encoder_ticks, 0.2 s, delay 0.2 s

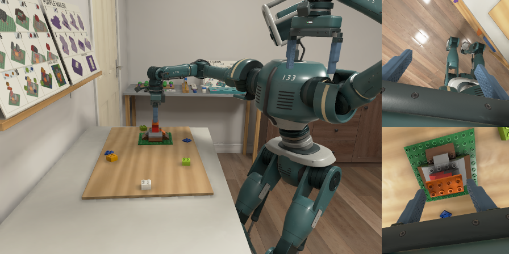R joints 63 93 -62 106 -89 89 42, 353 -492 921, 1 -1 -100, -48 -88 0, 72. L joints 157 52 -113 99 134 -115 49, 325 273 1236, 0 0 -100, 0 -100 0, 110. Torso joints 345. Base. Camera 1038 750 1310, -56 -78 -29, -82 58 3
2760,3111,1340,3256,1036,3063,2524,72,3829,2642,765,3171,3578,739,2600,110,345,0,0,2048

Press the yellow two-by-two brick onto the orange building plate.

2781,3035,1376,3215,1016,3132,2597,46,3829,2642,765,3171,3578,739,2600,110,345,0,0,2048
